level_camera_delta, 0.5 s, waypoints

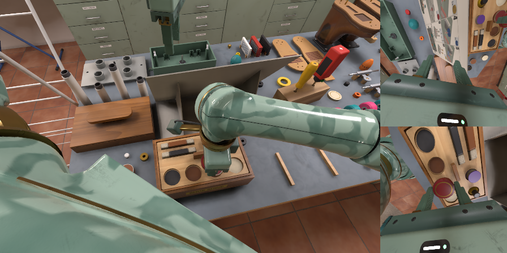R 52 435 176, 0 100 0, -2 0 100, 50. L -44 268 423, 0 100 -1, -20 -1 -98, 52. Base. Head 32 57. Camera 574, 0 84 54, 100 0 0

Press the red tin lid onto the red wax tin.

R506508500500500500489 L500500499500500500499 B500500500
